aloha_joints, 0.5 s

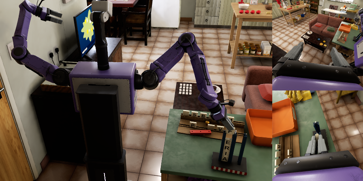R joints 140 37 -109 129 131 -57 100, -90 -669 264, -11 -62 -78, -98 18 0, 10. L joints 148 71 70 70 117 110 -91, 480 378 652, 37 -82 -43, -93 -34 -13, 94. Torso joints 819. Base. Camera -1214 -348 1148, 85 12 -52, 12 -99 -3
[2.575, 1.232, 1.215, 1.222, 2.035, 1.921, -1.580, 1.00, 2.437, 0.649, -1.899, 2.249, 2.280, -1.003, 1.737, 0.11, 0.819, 0.000, 0.000, 0.000]

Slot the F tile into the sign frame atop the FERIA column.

[2.575, 1.232, 1.215, 1.223, 2.035, 1.920, -1.579, 1.00, 2.433, 0.713, -1.833, 2.243, 2.390, -0.996, 1.650, 0.08, 0.820, 0.000, 0.000, 0.000]
